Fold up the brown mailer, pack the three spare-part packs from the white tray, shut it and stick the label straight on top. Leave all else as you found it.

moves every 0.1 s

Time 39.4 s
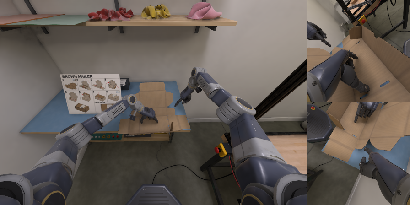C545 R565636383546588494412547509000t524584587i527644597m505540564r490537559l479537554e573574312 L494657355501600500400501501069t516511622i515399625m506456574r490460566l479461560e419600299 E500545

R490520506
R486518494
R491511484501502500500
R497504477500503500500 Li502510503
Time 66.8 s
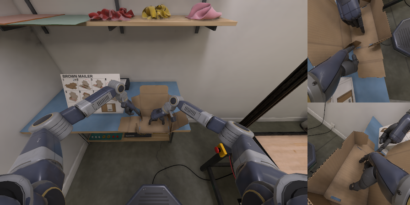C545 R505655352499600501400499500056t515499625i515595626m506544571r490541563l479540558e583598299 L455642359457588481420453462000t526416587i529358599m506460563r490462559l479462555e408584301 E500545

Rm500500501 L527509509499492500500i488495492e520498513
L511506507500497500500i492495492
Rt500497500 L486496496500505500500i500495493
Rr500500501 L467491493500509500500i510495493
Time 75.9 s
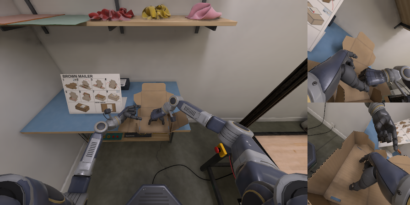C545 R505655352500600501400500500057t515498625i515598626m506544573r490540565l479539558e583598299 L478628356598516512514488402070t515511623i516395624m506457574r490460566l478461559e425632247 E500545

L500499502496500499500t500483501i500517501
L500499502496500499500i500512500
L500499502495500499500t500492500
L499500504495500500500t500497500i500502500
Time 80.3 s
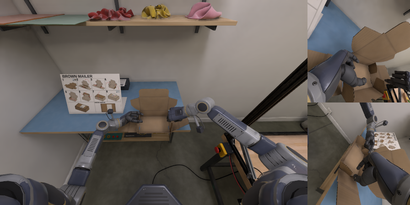C545 R530634342500594534400500500009t515529624i516564625m506544574r490540566l478538560e609596274 L480640353599515496500474404038t515490624i515417625m506457575r490460566l479461560e421631252 E500545

R500522500l500501500e498507495
R499525500e496510495
R499521499
R499511499
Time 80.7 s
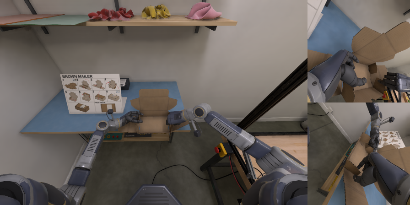C545 R530643343500594534400500500011t515528624i515565625m506544574r490540566l478539560e608600272 L480640353599515496500474404038t515490624i515417625m506457575r490460566l479461560e421631252 E500545

hold
hold
Li499495500
hold
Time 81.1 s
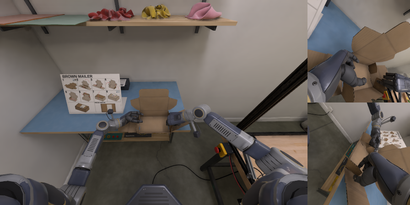C545 R530645342500594534400500500011t515528624i515565625m506544574r490540566l478539560e608601272 L480640353599515496500474404039t515490624i515416625m506457575r490460566l479461560e421631252 E500545

Li498496500
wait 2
Rt500504500i500496500
hold
Rt500504500i501496500
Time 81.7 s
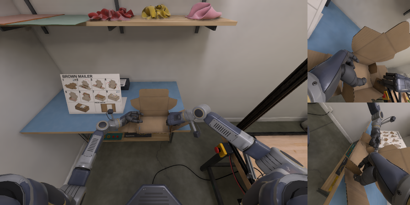C545 R530645342500594534400500500006t515531624i515562625m506543574r490540566l478539560e608601272 L480640353599515496500474404039t515490624i515416626m506457575r490460566l479461560e421631252 E500545

Rt500504500i501496500 Li498498499
Ri501496500
Rt500503500i500496500
Rt500503500i500496500 Li497497499
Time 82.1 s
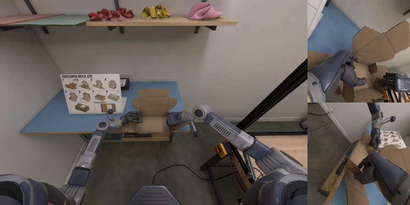C545 R530645342500594534400500500000t516535624i516557625m506543574r490540566l478539560e608601272 L480640353599515496500474404038t515490624i515417625m506457575r490460566l479461560e421631252 E500545

Rt500504500i500496500
Ri500495500
Rt499504500i500495500
Rt500503499i501495499
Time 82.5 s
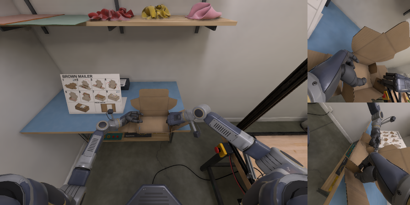C545 R530645342500594534400500500000t515538625i516554626m506543574r490540566l478539560e608601272 L480640353599515496500474404038t515490624i515417625m506457575r490460566l479461560e421631252 E500545

Rt502520491i504480490m500500498r500500498l501500498
Rt505534481i508467479m500500497r500500497
Rt506540476i509463473m500500497r500500497l501500497 Li498496500
R500499499t505538477m500500497r500500497
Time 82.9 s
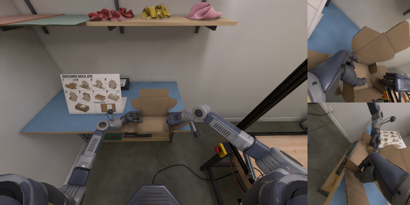C545 R530645342500594534400500500000t517540623i517552625m506544571r490540563l479539557e608601272 L480640353599515496500474404039t515490624i515417625m506457575r490460566l479461560e421631252 E500545

Ri509463474m500500497r500500497l501500498
Rm500500497r500500497l500500498
Rm500500497r500500497l500500498
hold
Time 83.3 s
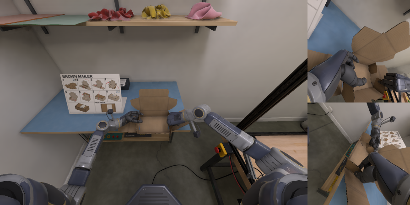C545 R530645342500594534400500500000t517541623i517552625m506544567r490540560l479540554e608601272 L480640353599515496500474404039t515490624i515416625m506457575r490460566l479461560e421631252 E500545

R499501501499499500500m500500497r500501497l500501498
R496504506496499500500
R494508510493500499500m500500497l500501498
R493510511491500499500
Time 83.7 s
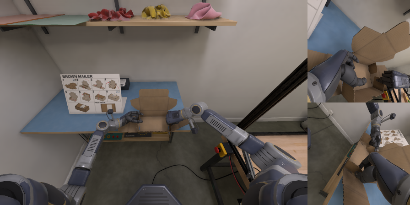C545 R528647346499596527400500499000t515541623i517552625m506544564r490541557l478541552e605600276 L480640353599515496500474404039t515490624i515416625m506457575r490460566l479461560e421631252 E500545

R494511511490500499500m500501498r499501499l500501499
R497513511490500499500
R499512509492500500500 L500504500500500500500
R500507504496500500500r500502499 L500506500504500500500i498498500
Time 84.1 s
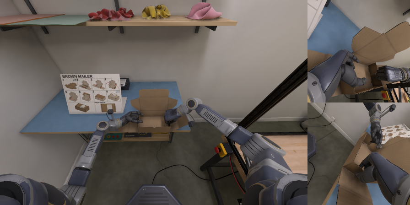C545 R527651349499599514400499499000t514541623i517551625m506545563r490542556l478542551e600599285 L480640353599515496500476403039t515490624i515417625m506457575r490460566l479461560e422631251 E500545

L500507500507499500500m500500499
R500502500 L500508500508499500500
L500509500509500500500
L500509500509500500500i497497499e504502499
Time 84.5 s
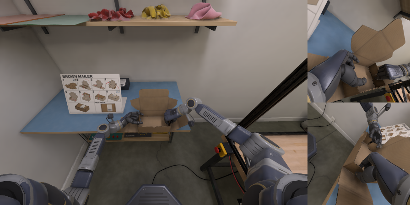C545 R527651350499599514400500499000t514541623i517551625m506545563r490543556l478542551e599599285 L480642353599516499500491400038t515490624i515417626m506457574r490460566l479461560e425632250 E500545

L500509500507500500500e502501499
hold
hold
Rt506533482i507468480 Lm500500501
Rt503515494i503485493 Lt498499500
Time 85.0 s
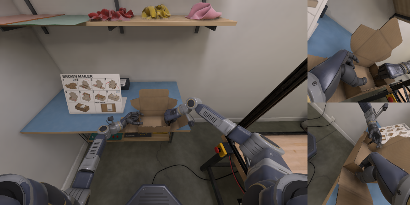C545 R527651350499599514400500500000t515540623i517551625m506545563r490543556l478542551e599599286 L480643353599516500500496400038t517490625i515417625m506457574r490460566l479461560e426632250 E500545

Rt500499500i500501500 Lt497499499i497496499
Rt500498500i500502500
Rt500498500i500503500
Rt500497500i499503500 Lt496501500m501499500
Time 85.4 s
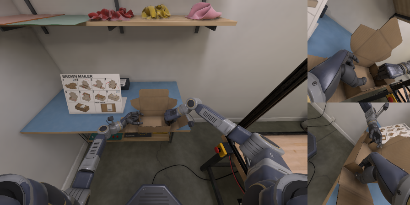C545 R527651350500599514400500499000t514537623i517554625m506545563r490543556l478542551e599599285 L480643353599516500500496400037t516489624i515417625m506457575r490460566l479461560e426632250 E500545

Rt500492500i498509500m500498503r500498504l500499502
Rt501492500i499509500m500497505r500499504l501497503 Lt496501501i496496500
Rt501494501m500499507r500498507l501498505 Lt496501500
Rl500499503
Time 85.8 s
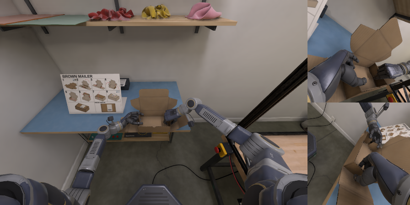C545 R527651350500599514400500499009t515529624i516563625m507543569r490541562l479539556e599599285 L480643353599516500500496400040t516490625i515416626m507456575r490460566l479461560e426632250 E500545

Rm500500504r500500503l500500502 Li497497499
Rm500500502r500500502l500500502 L499506500t499493500i500506500m499501498r500500499l500500499
R500499499m500500502r500500502 Lt500484499i501515499m499500497r500500497l500500497
R500486499m500500503l501500502 Lt500481498i501518498m500500497l501500497
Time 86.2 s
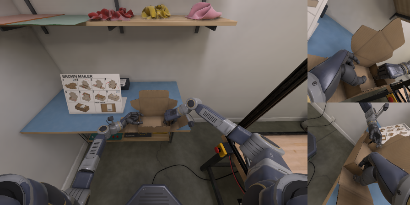C545 R527651349500599514400500499010t515529624i516564625m507543572r490541565l478539558e599599285 L480643353599516500501496400025t518481624i516426625m506456572r490460564l479461558e426632249 E500545

R501469500m500500502r500500502l501500502e507484505 Lt499491499i500508499m500500497r500500497
R503459500m500501502e509479506 Lt498502500i499498500m500500497r500500497l501499497
R505458499500501501500l500500501e509481504 Lt498508501i499493501m500500497
R512462499499504502500 Lt497508501i498492501m500500497r500500497l500500498
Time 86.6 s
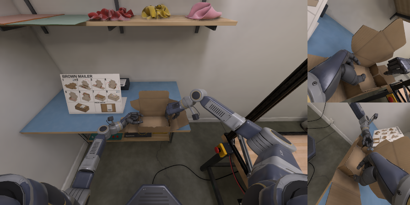C545 R529633349499599514400499501010t515529624i516564625m507543574r490541566l479539560e603591287 L480643353599516500500496400023t518480624i517427625m506456569r491460561l479460555e426632249 E500545

R521466501498506504500 Lt497507500i498493500m500500497r499499498l500499498
R529470502498508505500 Lt497505500i498494500m500500499l500500499
R531474502498509506500 Lt497504500i498494500m500500501r500499501l500500501
R521484501498506504500 Lt497503500m500500502r500500502l500501502
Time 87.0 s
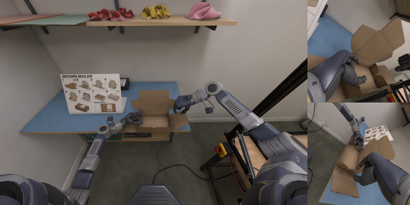C545 R540621350493599512401491513010t515529624i516564625m507543574r490541566l479539560e609589281 L480643353599516500500496400031t518485625i516423626m506456568r490459560l479460554e426632249 E500545

R508494500 Lt497503500i499495500m500500503r500500503l500501503
hold
Lm500500503r500500502
Lt497502500l501500501
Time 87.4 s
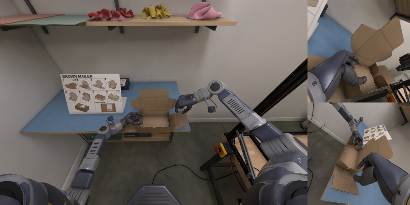C545 R541620350493599511401491513010t515529624i516564625m507543574r490541566l479539560e610589280 L480643353599516500500496400033t518487625i517421626m506456571r490459563l478461557e426632249 E500545

Lr500500501
Ri499501501 Li498497500r500500501
Rt500493501i500510502m499501507 Lm500500501l500500501
Rt499479502i501523503m498507527
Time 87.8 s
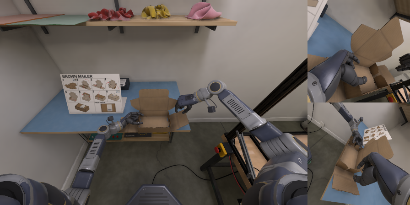C545 R541621350493599511401491513017t515525625i515570627m506543579r490541566l479539560e610589280 L480643353599516500500496400035t518488625i517420626m506456572r490459564l479461558e426632249 E500545

Rt500467500i504531500m498536546
Rt500467497i508530497m497556541
Rm500552522
Ri505509498m503531504
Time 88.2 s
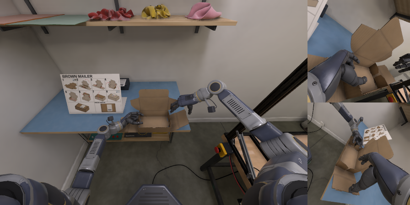C545 R541621350493599511401491513096t515490623i523604625m504599626r490541566l479539560e610589280 L480643353599516500500496400035t518488625i517420626m506456572r490459564l479461558e426632249 E500545

Rm503512499
hold
hold
Lr500500501
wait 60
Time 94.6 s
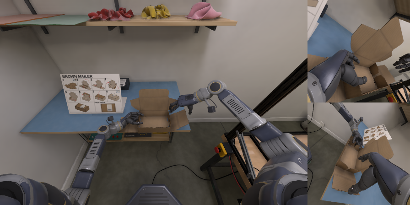C545 R541621350493599511401491513096t515488623i524606624m506606625r490541566l479539560e610589280 L480643353599516500500496400035t518488625i517420626m506456572r490459565l479461558e426632249 E500545

R510500499499503502500t500514502i500492501m500491500e505499494
R520501499498505504500t500518502i500488501m500487500
R525502499497506504500i500487500m500488500
R524502498496507504500t500511500i500489500m500488500
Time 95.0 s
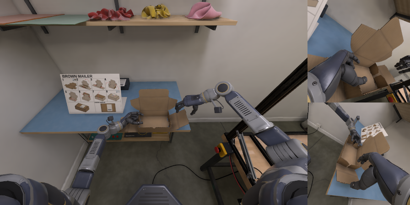C545 R549621349488599509403487521072t515505625i524592625m506593625r490541566l479539560e612590276 L480643353599516500500496400035t518488625i517420626m506456572r490459565l479461558e426632249 E500545

R524503499497507504500t500510500i500488500m500488500
R523504498498506504500t500506500i500489500m500488500
R522506498498506504500t500504500i500496500m500495500e504505485
R522509498499507504500t500499500m500500501e504506484
